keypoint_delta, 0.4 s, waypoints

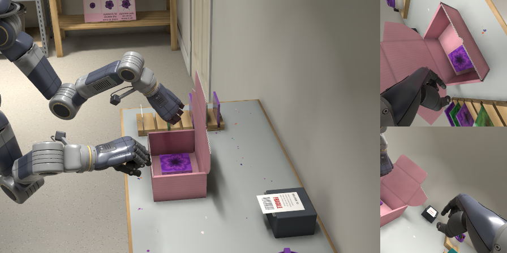R -118 788 1091, 57 79 24, 73 -62 30, 9, tips 15 29 124, 15 63 125, 6 44 75, -10 40 66, -22 39 60. L -60 885 1500, 26 67 69, -59 -45 67, 10, tips 14 -29 125, 15 -64 125, 6 -44 74, -10 -40 66, -21 -39 59. Base. Camera 1041, 0 53 85, 100 0 0

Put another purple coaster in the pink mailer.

R500500500497503499503497501t500499500i500501500m500500500r500500500l500500500 L512475582459520489482510498t500500500i499500500m500500500l500500500 B500500500
